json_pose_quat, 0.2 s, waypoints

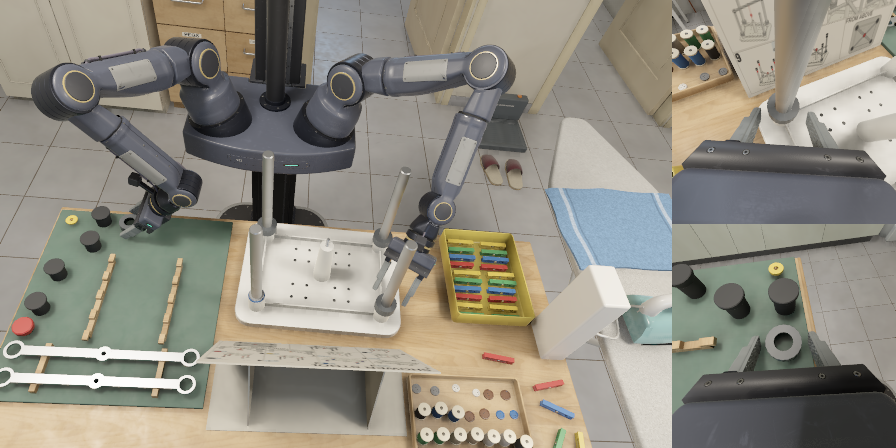R 335 -337 26, -3 -71 -71, -100 4 0, 68. L 532 316 97, 61 -36 -71, -50 -86 0, 65. Base. Camera 1086 65 1061, -61 10 -79, 0 99 13
{"right": {"position": [0.335, -0.337, 0.026], "rotation": [0.276, 0.642, -0.664, 0.265], "gripper": 0.068}, "left": {"position": [0.532, 0.316, 0.097], "rotation": [0.101, 0.892, -0.241, 0.368], "gripper": 0.065}, "base": [0.000, 0.000, 0.000]}

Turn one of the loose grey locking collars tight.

{"right": {"gripper": 0.033}}
